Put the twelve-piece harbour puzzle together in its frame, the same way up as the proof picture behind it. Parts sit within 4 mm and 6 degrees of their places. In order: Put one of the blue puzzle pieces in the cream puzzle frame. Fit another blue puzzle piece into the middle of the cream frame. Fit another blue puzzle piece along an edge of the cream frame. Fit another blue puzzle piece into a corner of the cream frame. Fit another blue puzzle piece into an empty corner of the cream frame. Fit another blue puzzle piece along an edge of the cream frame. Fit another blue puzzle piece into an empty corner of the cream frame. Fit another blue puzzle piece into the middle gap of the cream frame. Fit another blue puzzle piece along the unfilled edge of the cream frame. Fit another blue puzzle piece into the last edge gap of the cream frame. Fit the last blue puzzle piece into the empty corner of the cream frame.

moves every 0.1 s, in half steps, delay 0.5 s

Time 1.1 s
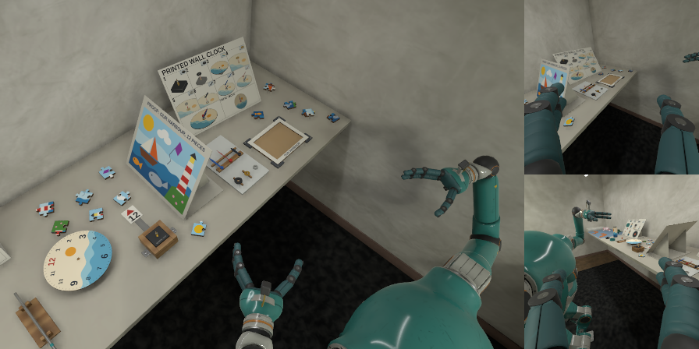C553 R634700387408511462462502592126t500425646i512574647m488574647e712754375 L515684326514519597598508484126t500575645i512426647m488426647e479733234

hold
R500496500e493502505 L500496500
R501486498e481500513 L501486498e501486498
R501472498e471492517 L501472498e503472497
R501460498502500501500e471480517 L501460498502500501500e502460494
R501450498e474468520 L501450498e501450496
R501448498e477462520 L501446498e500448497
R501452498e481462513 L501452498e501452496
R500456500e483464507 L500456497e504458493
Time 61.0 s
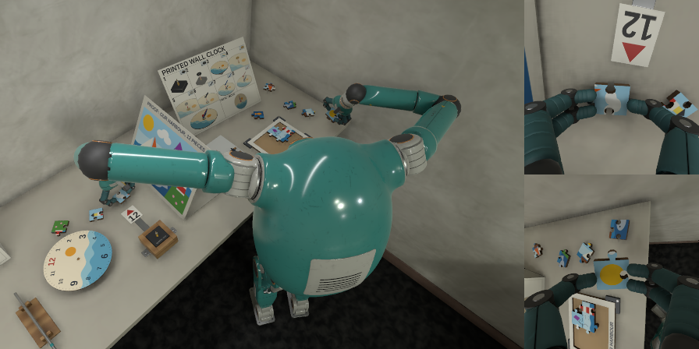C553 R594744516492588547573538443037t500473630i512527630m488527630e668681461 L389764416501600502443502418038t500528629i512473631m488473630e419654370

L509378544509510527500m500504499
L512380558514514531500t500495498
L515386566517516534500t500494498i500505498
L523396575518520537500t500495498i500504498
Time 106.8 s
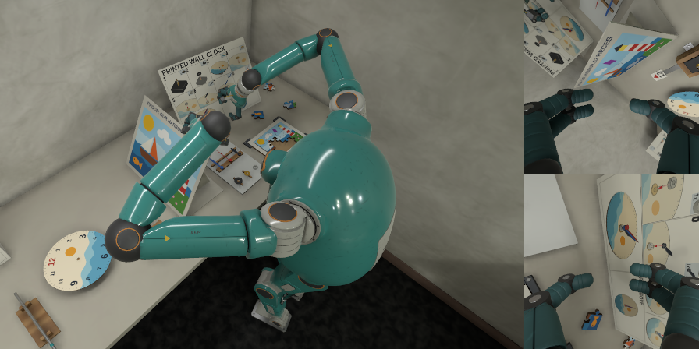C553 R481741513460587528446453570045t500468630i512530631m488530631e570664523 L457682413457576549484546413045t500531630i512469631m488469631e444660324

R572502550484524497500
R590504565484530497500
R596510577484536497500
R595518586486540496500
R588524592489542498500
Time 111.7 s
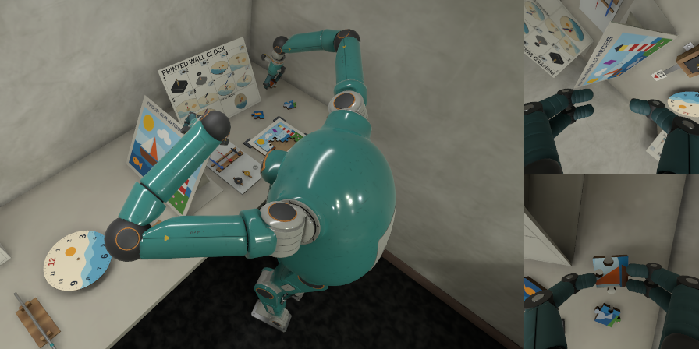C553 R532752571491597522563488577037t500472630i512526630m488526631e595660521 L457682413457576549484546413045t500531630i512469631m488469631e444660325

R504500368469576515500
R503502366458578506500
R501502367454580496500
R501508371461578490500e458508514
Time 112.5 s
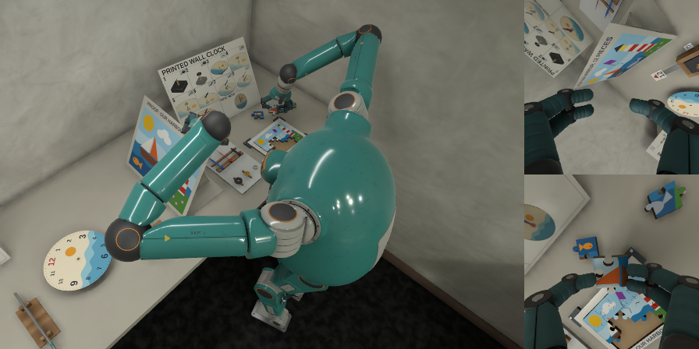C553 R533751520491598515599511487037t500472630i512526630m488526631e602656519 L457682413457576549484546413045t500531630i512469631m488469631e444660325

R501532478
R500510494500504500500
hold
hold
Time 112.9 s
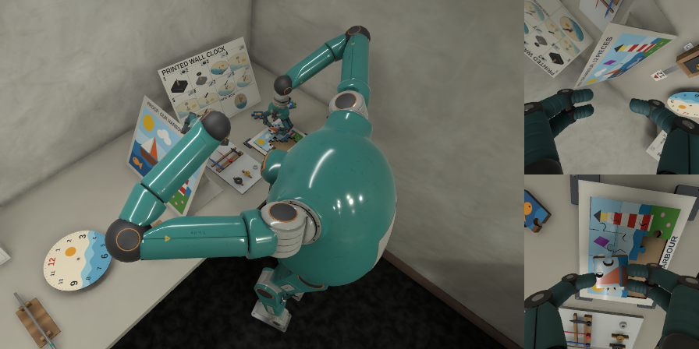C553 R534756498500600501583501445037t500472630i512526630m488526631e594660522 L457683413458577548484546413045t500531630i512469631m488469631e444660325

R503504508500502494500
R506508511501504489500
R503508508
R501506502501500497500e490498501
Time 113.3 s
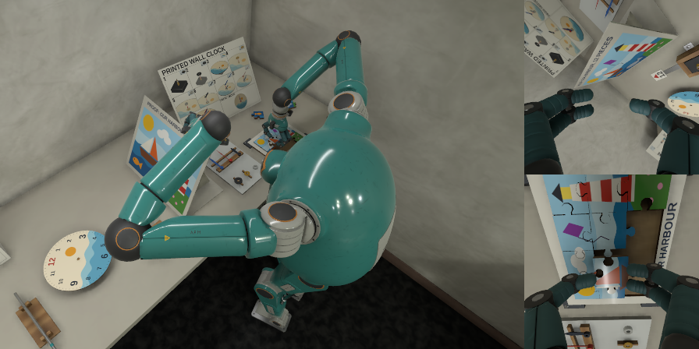C553 R534763492500600500575500434037t500472630i512526630m488526631e590665523 L457681413457576549484546413045t500531630i512469631m488469631e444660325

R500506500i500495498
R497504499
R500504500
R501502502
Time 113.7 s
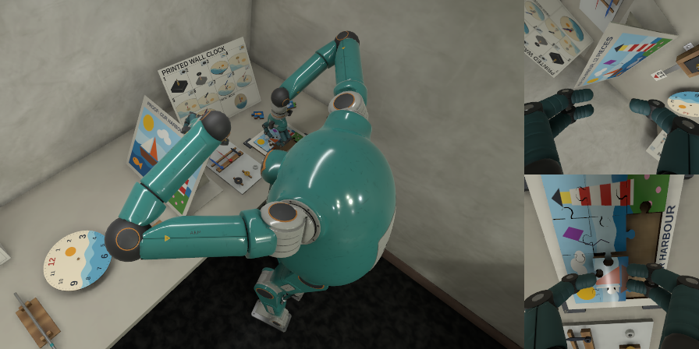C553 R534764493504600500574497433037t500472630i512526631m488526631e588666523 L457682413457576549484546413045t500531630i512469631m488469631e444660325

hold
R497500499
R499500498
R501502497
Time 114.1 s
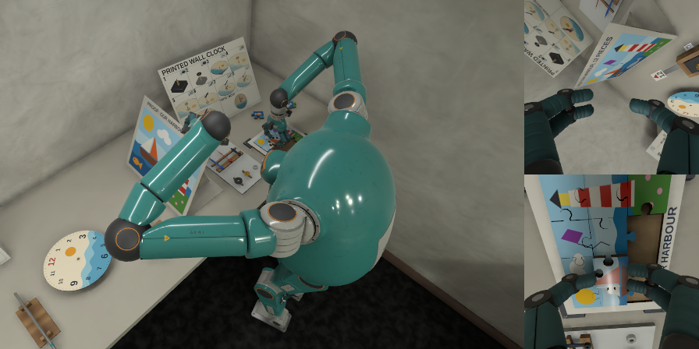C553 R534765493505600501574497433037t500472630i512526630m488526631e587666523 L457682413457576549484546413045t500531630i512469631m488469631e444660325

R502502499
R500502500
hold
hold
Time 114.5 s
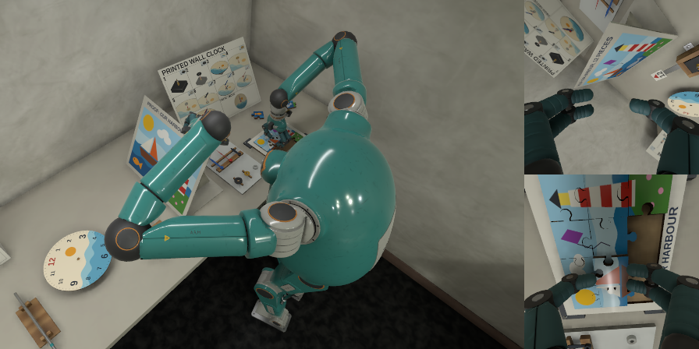C553 R534765493505600501574497433037t500472630i512526630m488526631e586666523 L457682413457576549484546413045t500531630i512469631m488469631e444660325

R501504502
R501506502500498500500
hold
R498502501t500504499i500496499m500496499
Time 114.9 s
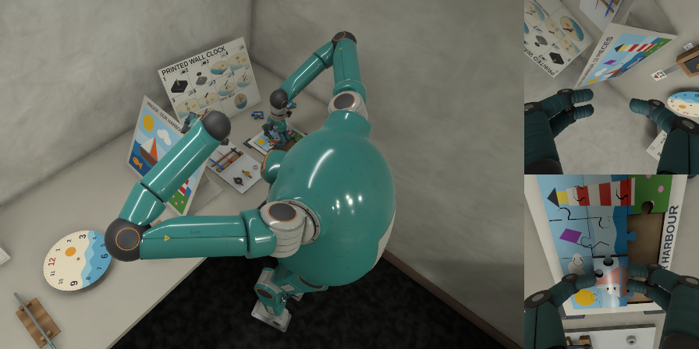C553 R534765493505600501574497433037t500472630i512526630m488526631e586666523 L457682413457576549484546413045t500531630i512469631m488469631e444660325

Rt500501500i500499500m500499500
R500498500t500499500i500501500m500501500
R500496500t500498500i500503500m500503500
R500494500t500496500i500504500m500504500
R500486500m500504500
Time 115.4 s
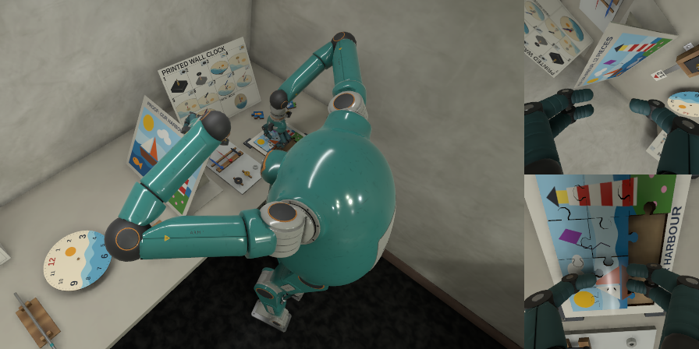C553 R534766493505600501575497434037t500472630i512526630m488526631e586667524 L457682413457576549484546413045t500531630i512469631m488469631e444660325

R501476502500498500500i500502500
R506454513501484502500
R511438526502466506500
R514452542502448506500
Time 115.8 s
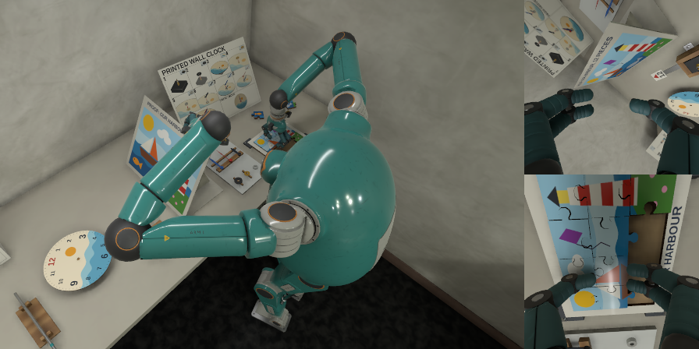C553 R534766493505600501575497434040t500471630i512528631m488528631e586666523 L457682413457576549484546413045t500531630i512469631m488469631e444660325

R518478553504434505500
R519492561510424505500
R521498567516416505500
R523500566525414504500
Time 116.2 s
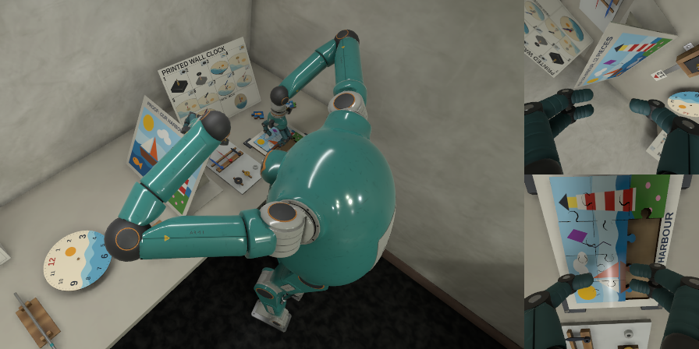C553 R535760494505600501578497438045t500468630i512530631m488531631e590663523 L457682413457576549484546413045t500531630i512469631m488469631e444660325

R524500566528414501500
R524500564530416496500
R523500566530416490500
R521500567528416484500
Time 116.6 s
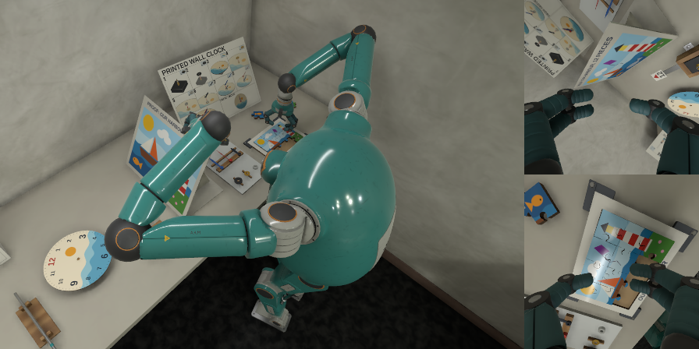C553 R538753505499600505598502479046t500468630i512530631m488531631e601656519 L457682413457576549484546413045t500531630i512469631m488469631e444660325

R521500567523418480500
R521500569516420473500
R521500569509420471500
R517498562497426473500
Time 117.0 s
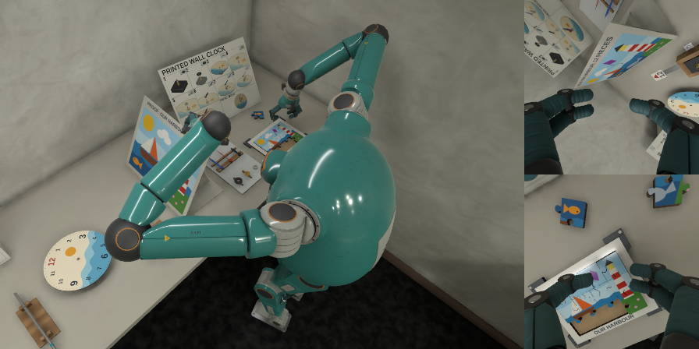C553 R543753520490598520591501542046t500468630i512530631m488531631e610653515 L457682413457576549484546413045t500531630i512469631m488469631e444660325

R514498554490434476500
R514504552484440478500
R513516551479442482500
R512528549476444485500
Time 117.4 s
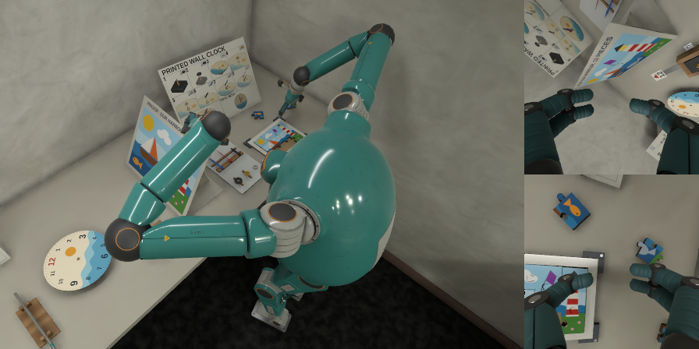C553 R548754535489595528548480586046t500468630i512530631m488531631e613652513 L457682413457576549484546413045t500531630i512469631m488469631e444660325

R511542539480454490500e453526522
R506550525488466496500e458524520
R501532515497480499500
hold
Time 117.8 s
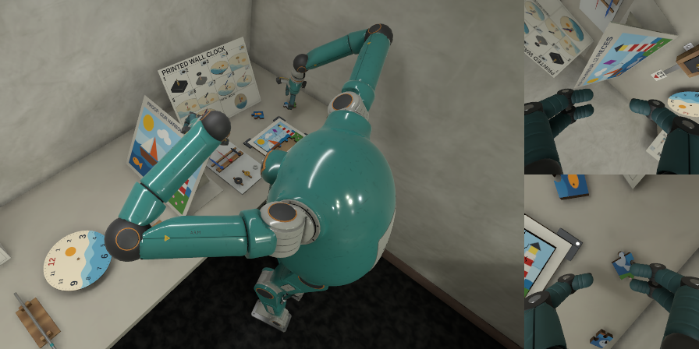C553 R552754549496599514491486599046t500468630i512530631m488531631e609654516 L457682413457576549484546413045t500531630i512469631m488469631e444660325

hold
R500500500500500500500
hold
hold
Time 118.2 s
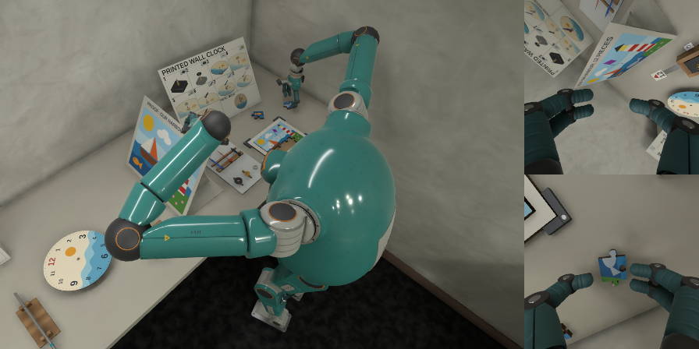C553 R553762555499600500463500593046t500468630i512530631m488531631e602658519 L457681413457576549484546413045t500531630i512469631m488469631e444660325

hold
hold
R501500497
hold
